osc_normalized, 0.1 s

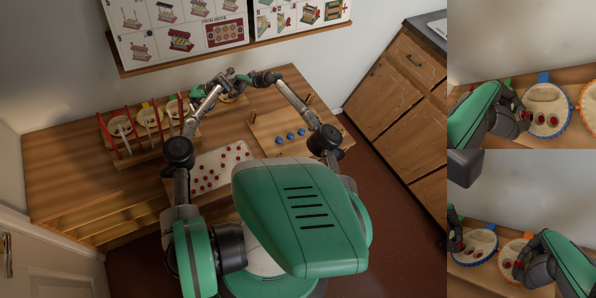R 751 -92 54, -12 55 -83, 98 20 0, 7, tips 16 32 124, 15 62 126, 7 44 68, -10 42 60, -21 40 54. L 720 60 55, 0 0 -100, -70 -71 0, 6, tips 15 -32 124, 16 -62 126, 7 -45 65, -10 -42 58, -22 -41 53. Base. Camera -6 211 923, 47 -20 -86, -24 -97 9

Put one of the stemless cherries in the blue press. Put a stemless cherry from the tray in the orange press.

[0.000, -0.002, -0.006, 0.000, 0.000, 0.000, 0.83, 0.000, 0.000, 0.000, 0.000, 0.006, 0.001, 0.000, 0.000, 0.000, 0.000, 0.000, 0.000, 0.000, 0.000, 0.000, 0.001, -0.001, -0.003, 0.000, 0.000, 0.000, 0.84, 0.000, 0.006, 0.001, -0.001, -0.006, 0.001, 0.000, 0.000, 0.000, 0.000, 0.000, 0.000, 0.000, 0.000, 0.000, 0.000, 0.000, 0.000]
